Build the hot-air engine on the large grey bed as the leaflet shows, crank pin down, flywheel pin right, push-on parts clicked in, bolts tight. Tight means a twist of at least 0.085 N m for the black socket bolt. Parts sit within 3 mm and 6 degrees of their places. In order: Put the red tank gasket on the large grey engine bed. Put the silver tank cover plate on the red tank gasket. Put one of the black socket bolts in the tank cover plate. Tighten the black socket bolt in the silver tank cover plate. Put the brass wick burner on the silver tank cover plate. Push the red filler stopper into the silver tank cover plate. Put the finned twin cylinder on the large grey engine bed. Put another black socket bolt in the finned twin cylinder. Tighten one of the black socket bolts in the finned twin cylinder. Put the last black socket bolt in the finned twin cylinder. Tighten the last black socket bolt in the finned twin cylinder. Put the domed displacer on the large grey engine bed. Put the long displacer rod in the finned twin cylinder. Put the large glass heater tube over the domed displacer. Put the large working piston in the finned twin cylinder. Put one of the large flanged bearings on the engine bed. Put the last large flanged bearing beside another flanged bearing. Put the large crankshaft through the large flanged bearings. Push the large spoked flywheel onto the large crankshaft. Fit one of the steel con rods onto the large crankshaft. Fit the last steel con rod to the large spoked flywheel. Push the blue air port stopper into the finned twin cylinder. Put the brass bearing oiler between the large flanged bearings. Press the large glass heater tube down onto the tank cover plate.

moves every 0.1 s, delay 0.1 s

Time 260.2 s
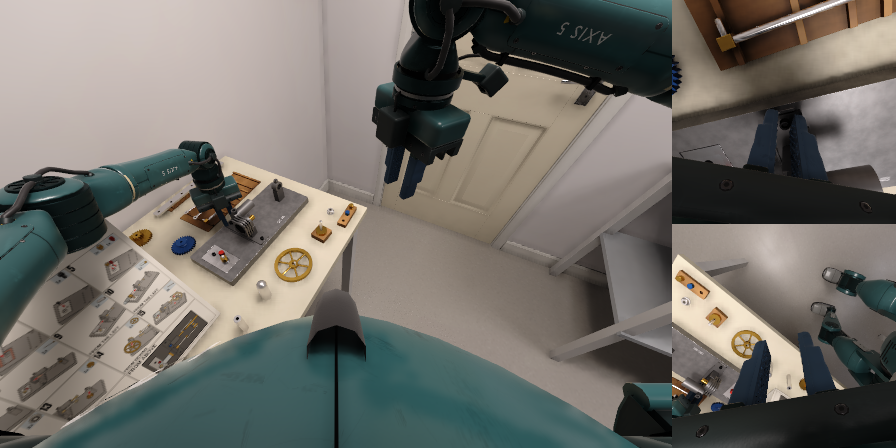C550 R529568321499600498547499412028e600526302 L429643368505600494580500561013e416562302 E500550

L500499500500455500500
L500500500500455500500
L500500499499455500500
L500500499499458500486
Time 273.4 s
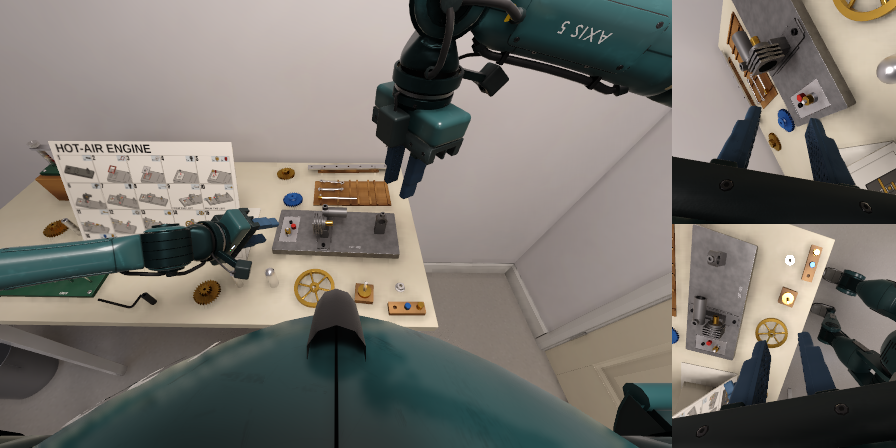C550 R529568321498600498547499412028e600526302 L467615339545561565435573478043e381557268 E500550

L496507491509508509500e501532470
L496507491509508509500e504531470
L497508491510508510500e506532467
L496509490511508511500e509532464
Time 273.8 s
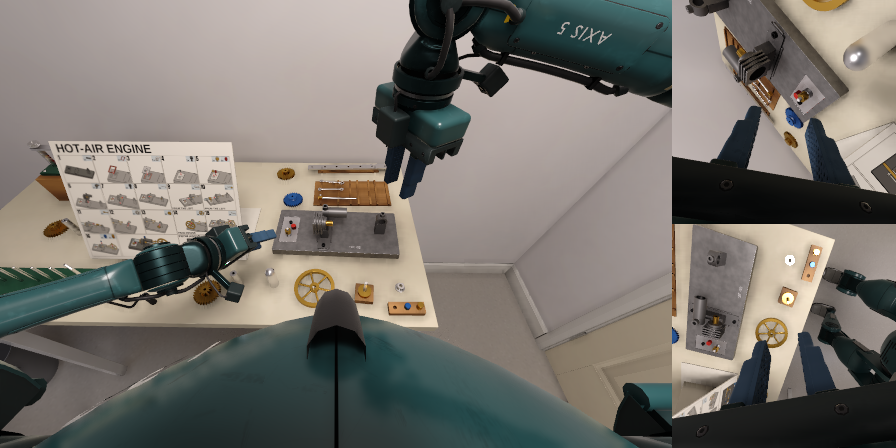C550 R529568321498600498547499412028e600526302 L465618335546558568424564497043e381571255 E500550

L495510489512508511500e511529463
L495510489512508511500e512525463
L496513485514510514500e518527457
L496518479518513519500e524528447
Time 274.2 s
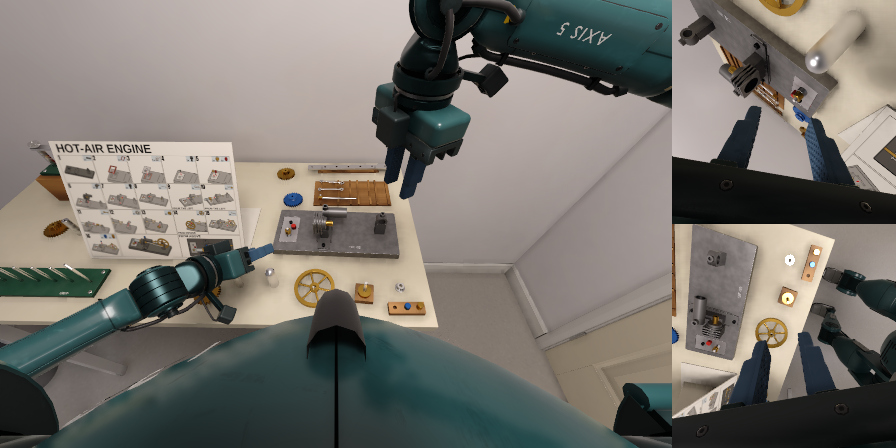C550 R529568321499600498547499412028e600526302 L464623330545553572415549517043e385584239 E500550

L496520476519513520500e526523447
L499520476518512519500e525515454
L501517480515510516500e520509465
L502512485511507512500e513504478
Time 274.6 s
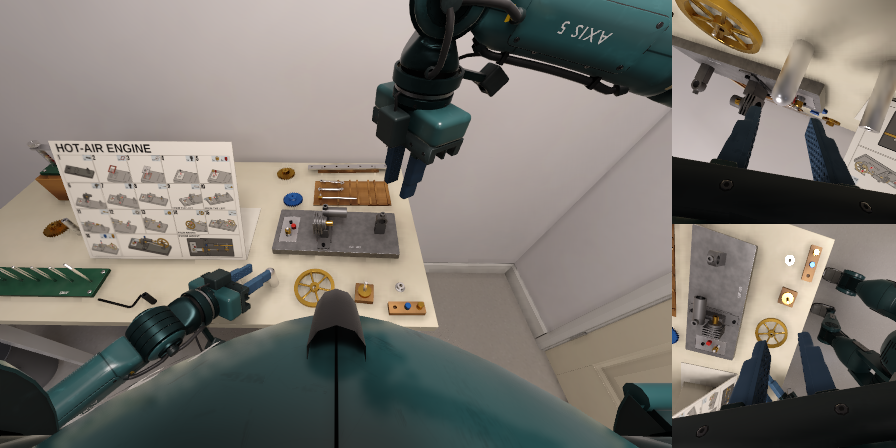C550 R529568321499600498547499412028e600526302 L462631320545547576411516543043e396593217 E500550

L502508491506505507500e507501488
L501503496502502503500e503500495
hold
L501500500500500500500
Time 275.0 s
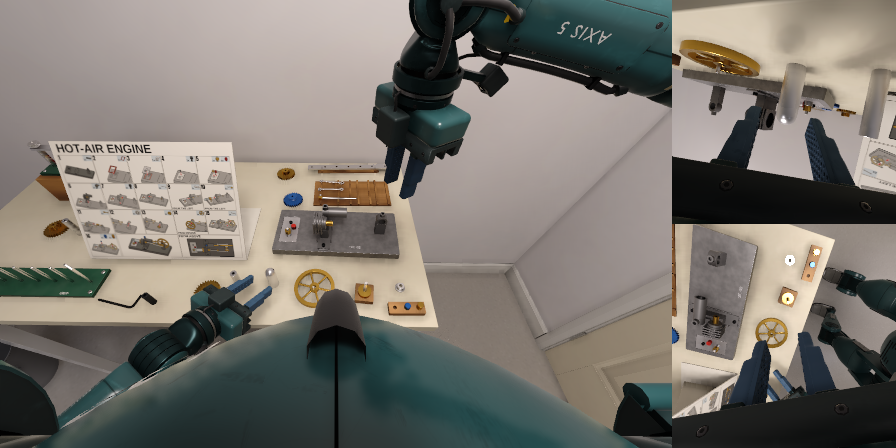C550 R529568321499600498547499412028e600526302 L463635316546544577414500551043e399594211 E500550

hold
L501503505
L504507514
L506509518
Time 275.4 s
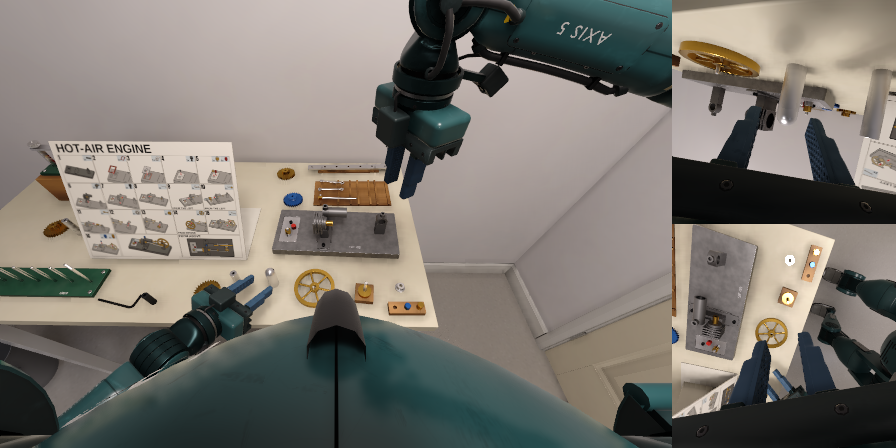C550 R529568321499600498547499412028e600526302 L463635317546544577414500551043e400595211 E500550

L506509516
L506508513
L507507511
L505505508
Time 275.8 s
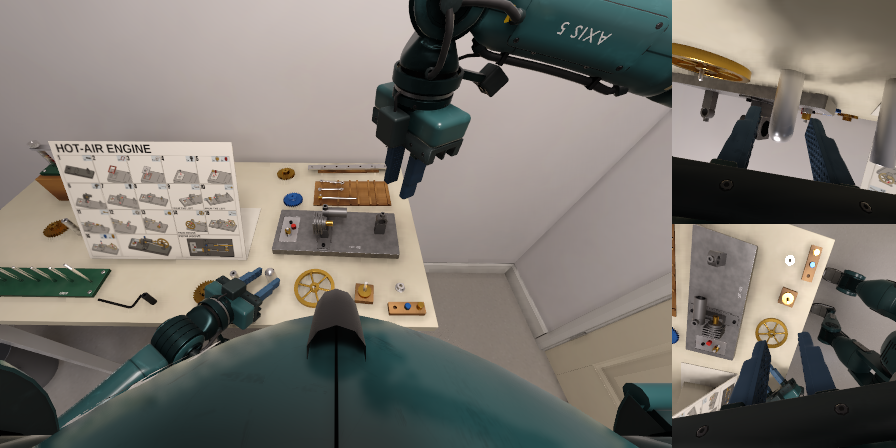C550 R529568321499600498547499412028e600526302 L466639324546544577414500551043e402599218 E500550

L502502504
hold
hold
L500500500500500501460
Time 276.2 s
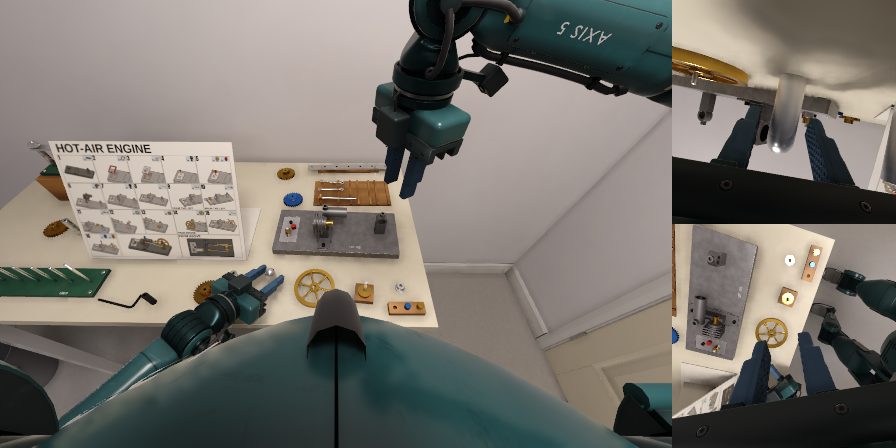C550 R529568321499600498547499412028e600526302 L467640326546544577414500551043e404601221 E500550

L500500500500500501460
L500500500500500500460
hold
hold
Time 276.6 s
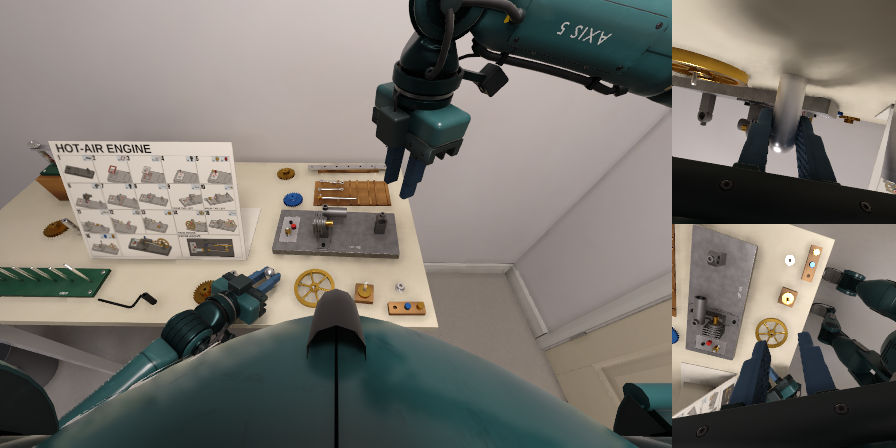C550 R529568321499600498547499412028e600526302 L467640326545544577414499551022e404601220 E500550

hold
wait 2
L500491500
L500482500
L500478500
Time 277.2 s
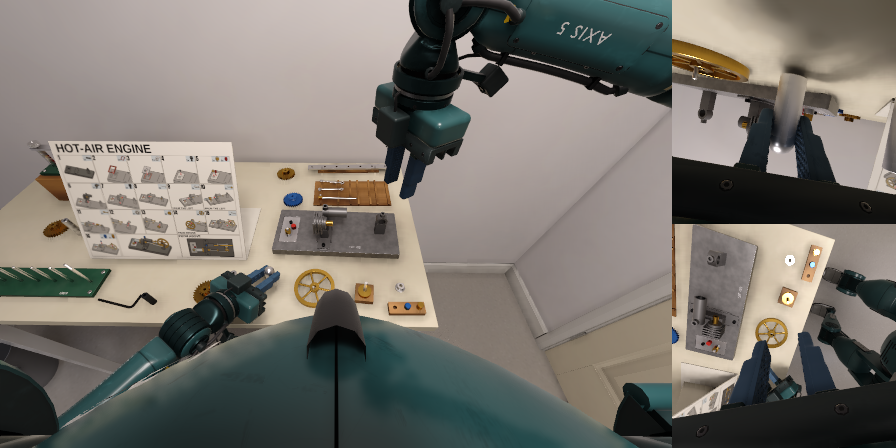C550 R529568321499600498547499412028e600526302 L467638326545544577414499551022e403601220 E500550

L499478502499499498500
L496479510494496495500
L492479518489493492500
L488475526483488488500
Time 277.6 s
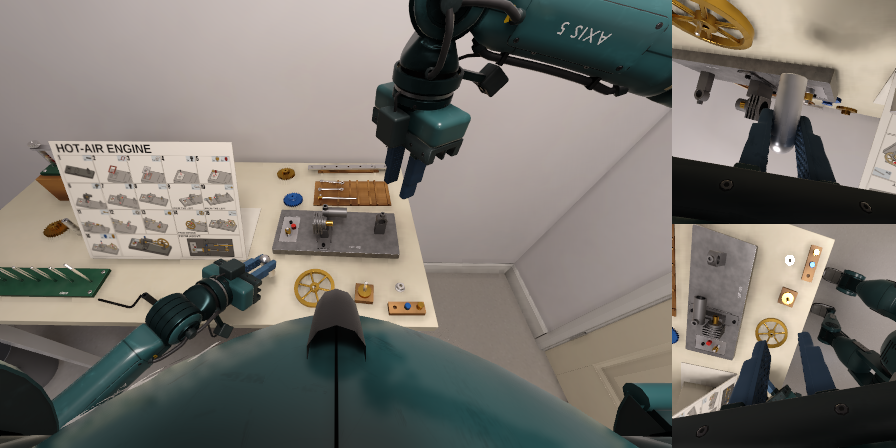C550 R529568321499600498547499412028e600526302 L466628329544547576412507547022e401599222 E500550

L485470530478484485500e507509534
L483466529476481483500
L482464526476479483500
L481464522476477484500
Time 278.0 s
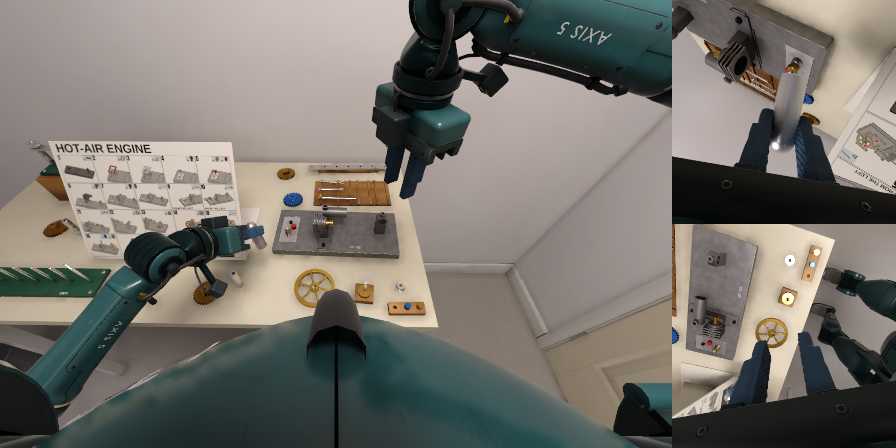C550 R529568321499600498547499412028e600526302 L459614341538561569410540515022e403602237 E500550

L481465518476475485500
L481464512477474486500e514495548
L481463507478473487500e511489546
L481463502479471488500e494475542
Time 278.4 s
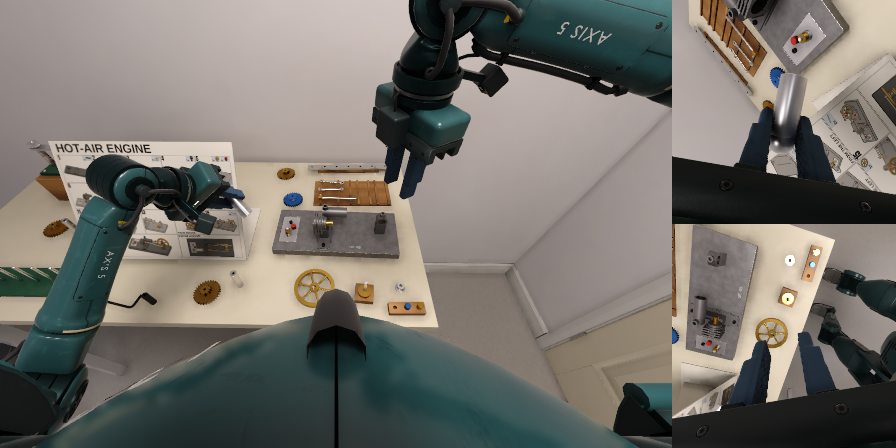C550 R529568321499600498547499412028e600526302 L450598348530576558426557464022e409601258 E500550

L481464497480470489500e478462536
L480463491480469490500e472456529
L481463486481468491500e473454523
L482463482483467492500e474453516
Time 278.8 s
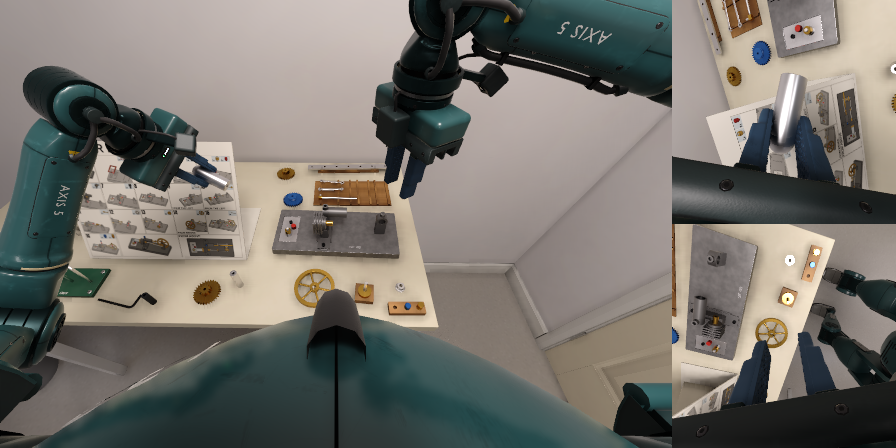C550 R529568321499600498547499412028e600526302 L442581346519587545463548421022e402587275 E500550

L482463477484467493500e475451510
L481462472485466495500e470441501
L482463467485466497500e468435492
L483467466487468497500e473438484
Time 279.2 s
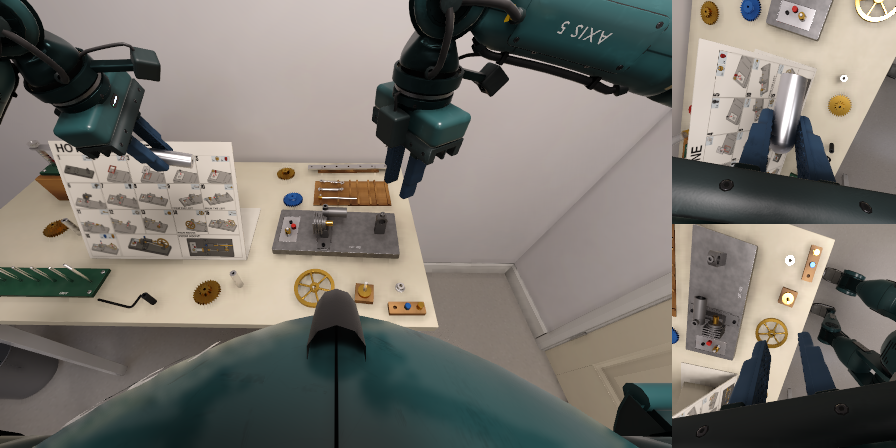C550 R529568321499600498547499412028e600526302 L434564335507595530513529405022e390563279 E500550

L486472469490473498500e480448481
L490479475493480499500e487462484
Re499500500 L494486483496487500500e493476488
L497493492498493500500e497487494
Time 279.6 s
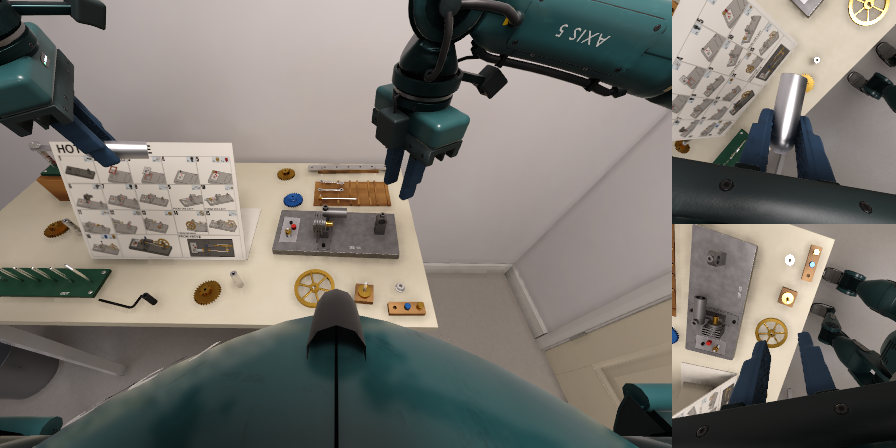C550 R529568321499600498547499412028e600526302 L428553322501598519547516413022e380541272 E500550

hold
L500500500
hold
L500500500500500500500
hold
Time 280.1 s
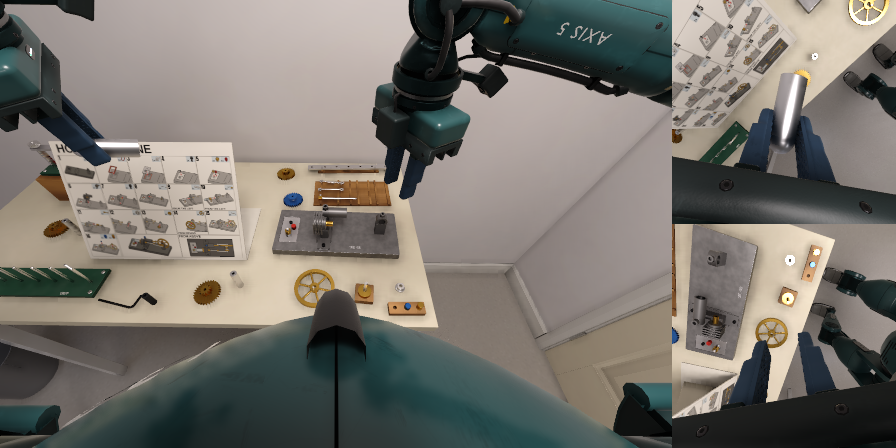C550 R529568321499600498547499412028e600526302 L428552321500598517550515415022e379538270 E500550

hold
L501500501
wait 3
B500501500
B500504500
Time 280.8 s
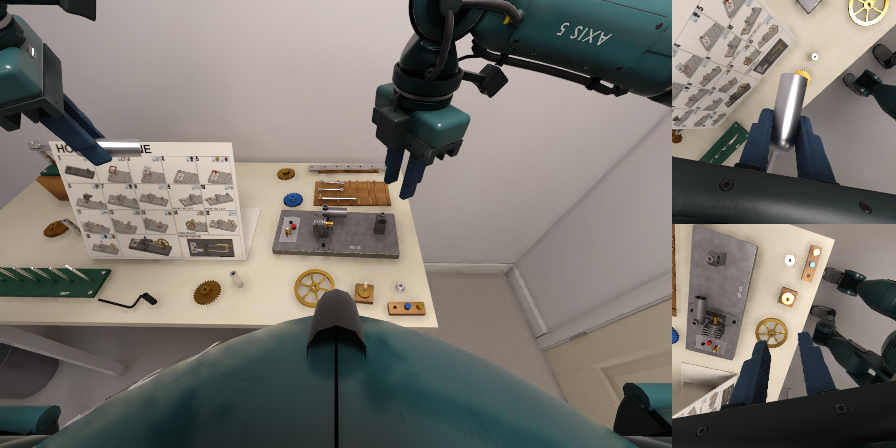C550 R529568321499600498547499412028e600526302 L428552321500598517550515415022e380538270 E500550

B499508500
B498513500
B497517499
B497521499
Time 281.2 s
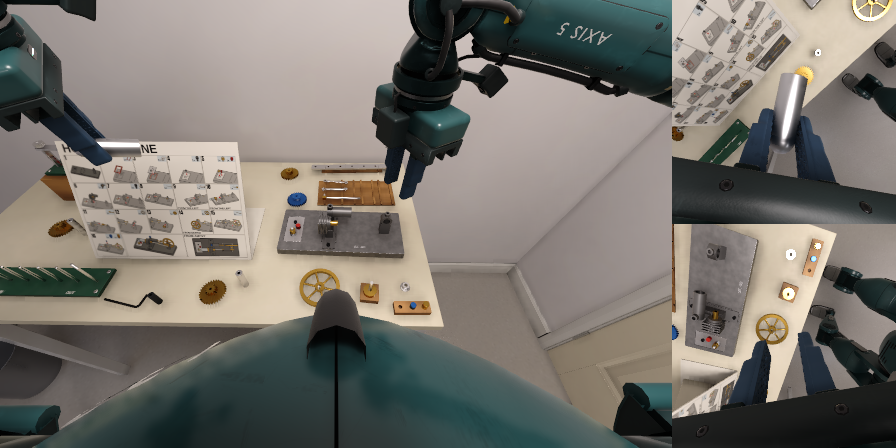C550 R529568321498600498547499412028e601526302 L428552321500598517550515415022e380538270 E500550

B496525499
B496528499
B496530499
B495533499
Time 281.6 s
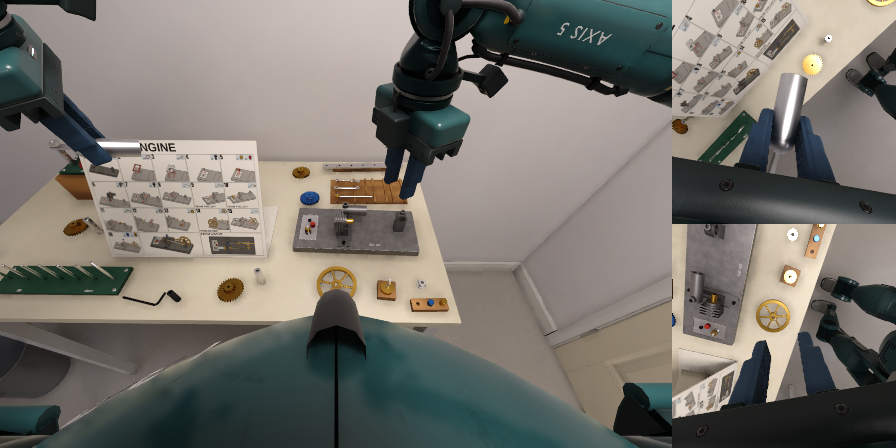C550 R529568321499600498547499412028e602526302 L428552321500598517550515415022e381538271 E500550

B495535499
B495536499
B495536498
B495536498
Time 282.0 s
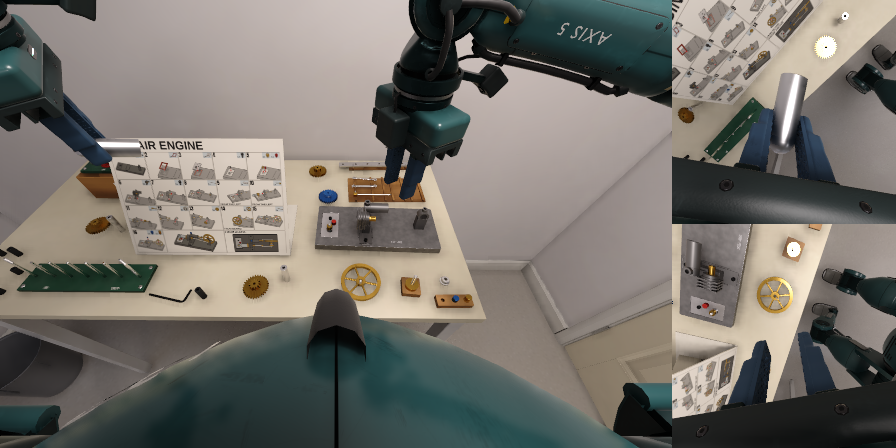C550 R529568321499600498547499412028e603526302 L428552321500598517550515415022e382538271 E500550

B495536499
B494536499
B495534499
B495532499
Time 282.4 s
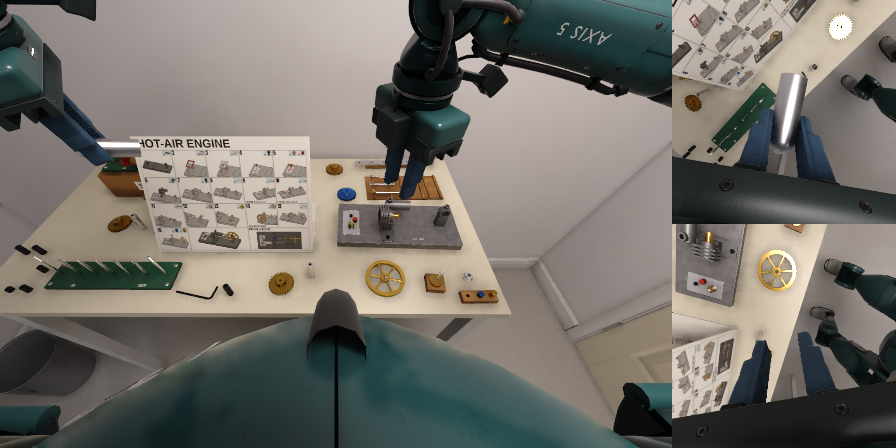C550 R529568321499600498547499412028e602526302 L428552321500598517550515415022e382538271 E500550

B496530499
B496527499
B497523499
B497520499
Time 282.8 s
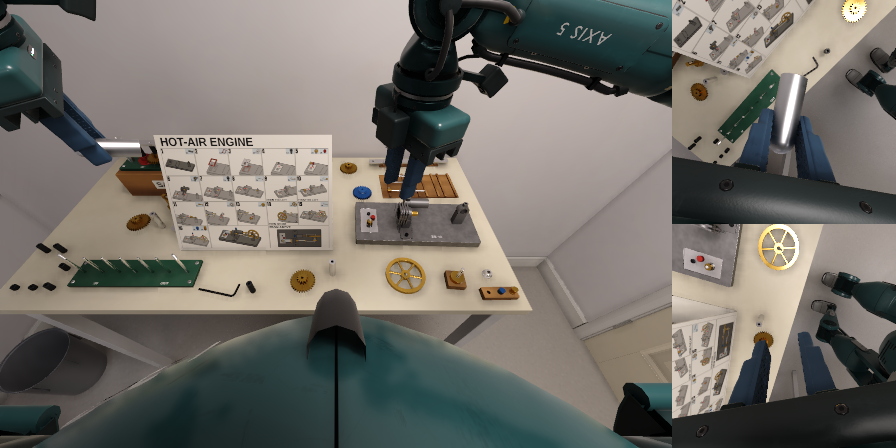C550 R529568321499600498547499412028e602526302 L428552321500598517550515415022e381538271 E500550

B498516499
B498512499
B499507500
hold
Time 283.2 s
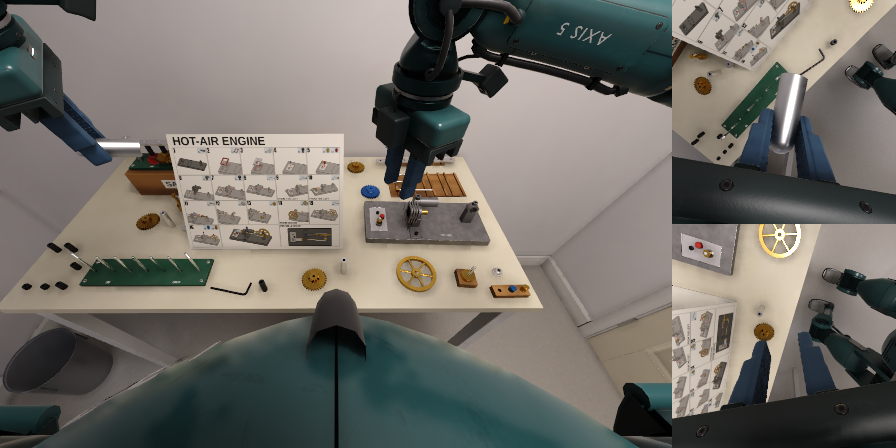C550 R529568321499600498547499412028e601526302 L428552321500598517550515415022e380538270 E500550

B507500500
B521500500
B536500500
B547500499
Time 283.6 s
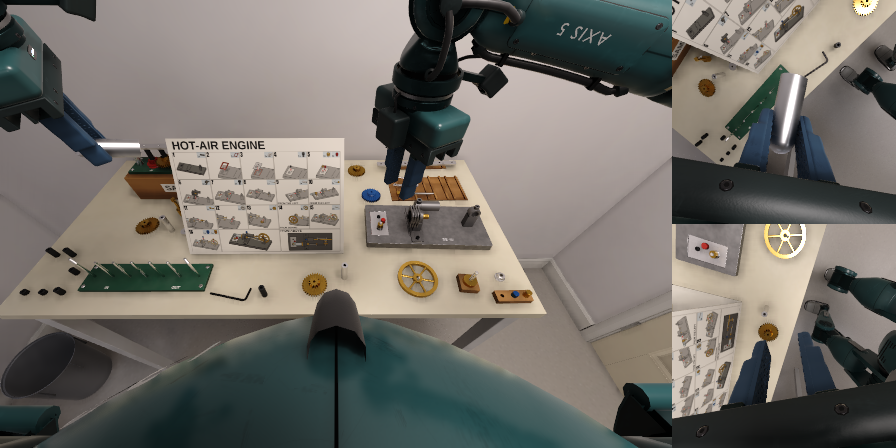C550 R529568321499600499547500412028e600526301 L428551321500598518550516415022e379538269 E500550

B554501499
B554501499
B548500500
B538500500
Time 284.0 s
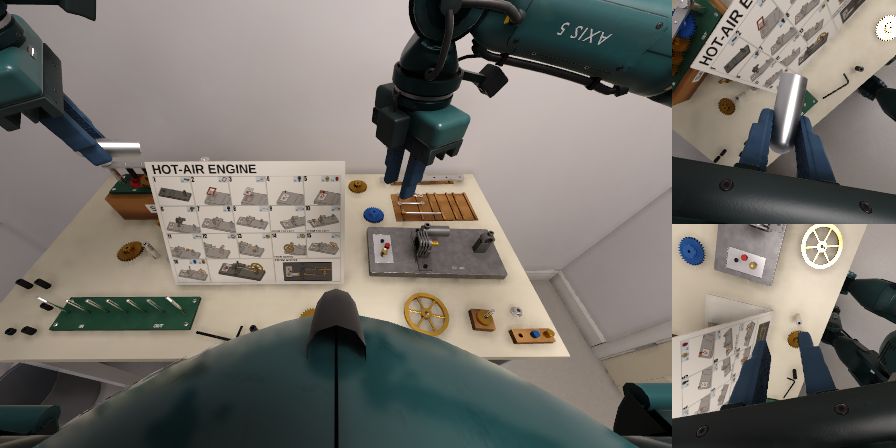C551 R529568321499600498547499412028e600526299 L428552321500599517550515415022e380538267 E500550

B523500500
B508500500
hold
hold
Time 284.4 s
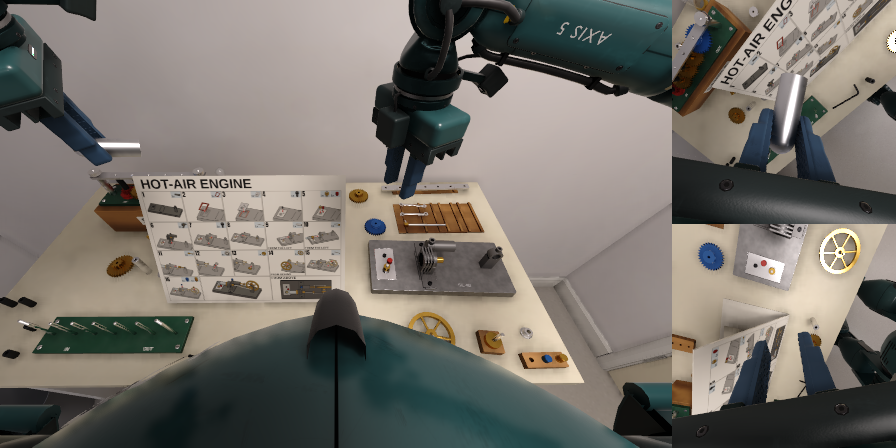C551 R529568321499600498547499412028e600526302 L428552321500599517550515415022e380538270 E500550

hold
hold
hold
hold
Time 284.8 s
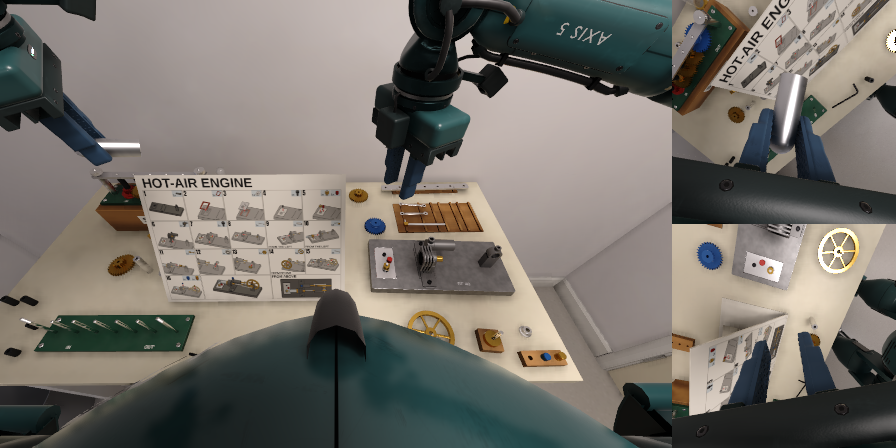C550 R529568321499600498547499412028e600526302 L428552321500598517550515415022e380538270 E500550

hold
hold
R506509507500502500492
R512519514500504500500
